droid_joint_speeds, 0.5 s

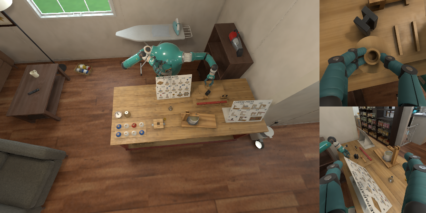R joints 85 54 -18 124 98 -60 106, 358 25 1321, 20 93 -29, 98 -21 1, 126, tips 0 -75 146, 12 74 147, -12 74 147. L joints -42 46 68 127 -97 90 -98, 159 572 954, 37 2 -93, 7 -100 0, 25, tips 0 22 146, 12 -20 147, -12 -20 147. Torso joints 471. Base. Camera 1238 203 2351, -41 -9 -91, -24 97 1

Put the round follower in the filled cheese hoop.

[0.00, 0.00, 0.00, 0.00, 0.00, 0.00, 0.00, 0.00, 0.000, 0.000, 0.000, 0.000, 0.000, 0.000, 0.000, 0.000, 0.000, 0.18, 0.49, 0.03, -0.43, 0.21, 0.07, -0.08, 0.92, 0.000, 0.000, 0.000, 0.000, 0.000, 0.000, 0.000, 0.000, 0.000, 0.000, 0.000, 0.000, 0.000]
